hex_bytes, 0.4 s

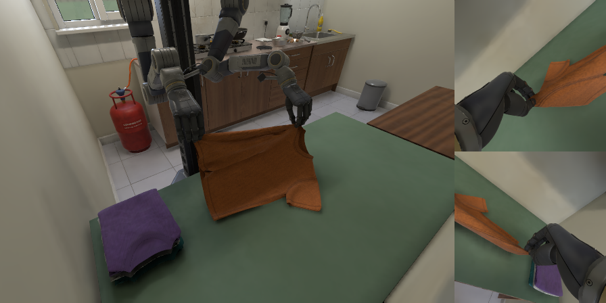R -100 341 524, 8 99 -14, 48 -16 -86, 0, tips 13 55 118, 21 56 125, 2 61 125, -12 53 122, -28 56 109. L 246 394 679, 8 99 -14, -48 17 86, 0, tips 16 -44 122, 20 -60 126, 5 -58 125, -12 -52 122, -28 -53 109. Base. Camera 1354, -1 61 79, 100 2 0

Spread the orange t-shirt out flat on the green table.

8FF7FE5A97508177D5FFF80080080080080080080080080080080080080080080070A8C55D48B77E77D1FFF800800800800800800800800800800800800800800800800800800
